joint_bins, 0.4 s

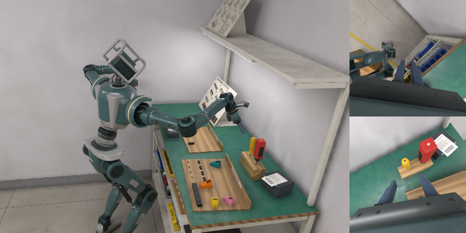R joints 118 83 -101 88 -110 86 -133, 467 -601 248, 37 -36 -86, -69 -72 1, 60. L joints 134 82 -120 130 -77 97 -45, 318 329 181, 0 0 -100, 100 -3 0, 16. Torso joints 339. Base. Camera -811 -1461 997, 60 68 -42, 76 -65 5

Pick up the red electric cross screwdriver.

119 117 137 51 145 92 46 140 128 128 128 128 128 128 128 37 128 128 128 128
